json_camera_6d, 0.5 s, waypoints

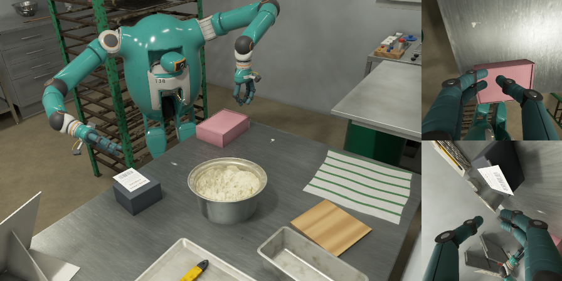R -332 28 1188, 89 42 -18, 8 24 97, 30, tips 0 -24 146, 12 23 147, -12 23 146. L 136 -163 1433, 4 86 52, -74 37 -56, 13, tips 0 16 145, 12 -15 147, -12 -15 146. Base. Camera 790, -4 -85 -53
{"right": {"position": [-0.332, 0.028, 1.188], "rotation": [-0.451, 0.874, -0.181, 0.080, 0.242, 0.967], "gripper": 0.030, "thumb": [0.000, -0.024, 0.146], "index": [0.012, 0.023, 0.147], "middle": [-0.012, 0.023, 0.146]}, "left": {"position": [0.136, -0.163, 1.433], "rotation": [0.667, 0.361, -0.651, -0.744, 0.371, -0.556], "gripper": 0.013, "thumb": [0.000, 0.016, 0.145], "index": [0.012, -0.015, 0.147], "middle": [-0.012, -0.015, 0.146]}, "base": [0.000, 0.000, 0.000]}

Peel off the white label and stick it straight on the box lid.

{"right": {"position": [-0.354, 0.103, 1.193], "rotation": [-0.428, 0.688, -0.586, -0.382, 0.450, 0.807], "gripper": 0.030, "thumb": [0.000, -0.024, 0.146], "index": [0.012, 0.023, 0.146], "middle": [-0.012, 0.023, 0.146]}, "left": {"position": [0.137, -0.163, 1.433], "rotation": [0.667, 0.362, -0.651, -0.744, 0.371, -0.556], "gripper": 0.013, "thumb": [0.000, 0.016, 0.145], "index": [0.012, -0.015, 0.146], "middle": [-0.012, -0.015, 0.147]}, "base": [0.000, 0.000, 0.000]}
